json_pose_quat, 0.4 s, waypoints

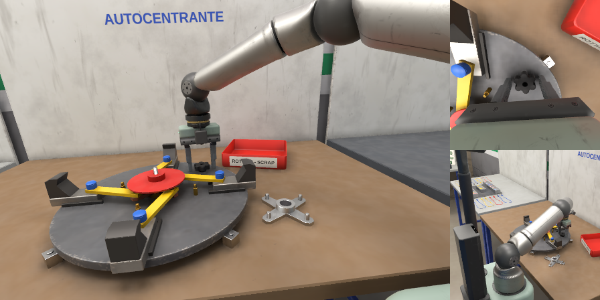R 610 354 53, 0 0 -100, 14 -99 0, 58. Camera -4 332 287, 95 -8 -30, -9 -99 -5
{"arm": {"position": [0.610, 0.354, 0.053], "rotation": [0.000, -0.997, -0.072, -0.001], "gripper": 0.058}}

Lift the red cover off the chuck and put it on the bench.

{"arm": {"position": [0.610, 0.354, 0.073], "rotation": [-0.001, -0.998, -0.068, 0.000]}}
